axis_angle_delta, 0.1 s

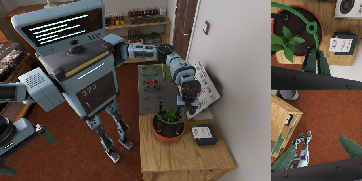R 374 -375 558, 3 0 -100, 0 -100 0, 110. L 556 266 259, 0 0 -100, 82 57 0, 6. Base. Camera 730 -242 973, -53 45 -72, 71 70 -9

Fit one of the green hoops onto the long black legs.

right position: 0.0 0.0 0.0
left position: -0.1 0.1 -0.6; gripper: 0.0
base: 0.0 0.0 0.0
